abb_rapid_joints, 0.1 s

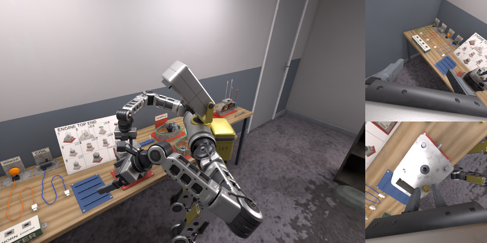R joints 100 27 -92 99 -81 91 162, 429 -71 235, 0 1 -100, -100 0 0, 30. L joints 68 101 -33 128 -84 63 24, 404 347 421, 80 -17 -58, -21 -98 1, 110. Torso joints 391. Base. Camera 228 847 893, -10 -88 -47, -99 9 4
T_ROB_R: MoveAbsJ [100.1,27.0,-91.6,98.8,-80.6,91.2,161.6], vmax, fine, tool0;
T_ROB_R: g_MoveTo 30.0;
T_ROB_L: MoveAbsJ [67.8,101.0,-33.4,128.1,-84.3,62.6,23.8], vmax, fine, tool0;
T_ROB_L: g_MoveTo 110.0;
Set_torso [391.3];
Set_base [0.0,0.0,0.0];

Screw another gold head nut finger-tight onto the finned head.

T_ROB_R: MoveAbsJ [101.5,27.1,-90.5,98.3,-79.1,92.8,160.7], vmax, fine, tool0;
T_ROB_L: MoveAbsJ [67.8,101.1,-33.4,128.2,-84.3,62.6,23.8], vmax, fine, tool0;
